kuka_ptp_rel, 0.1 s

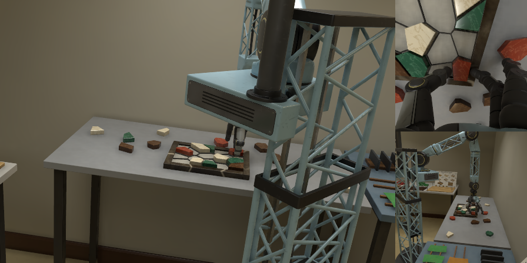R joints 39 58 -1 121 -14 -1 16, 455 -329 47, 4 -3 -100, 75 -67 5, 42, tips 0 -34 176, 30 99 175, 0 32 178, -30 96 176. Torso joints 733. Base. Camera -647 968 681, 68 -66 -33, -67 -74 11

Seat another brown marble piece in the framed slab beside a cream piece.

PTP_REL {A1 0.04, A2 -0.36, A3 0.05, A4 0.19, A5 0.00, A6 0.18, A7 -0.02}
GRIP(43.0)
SET_index({index_x 0.0, index_y 1.2, index_z -1.6})
SET_ring({ring_x 0.0, ring_y 1.6, ring_z -1.7})
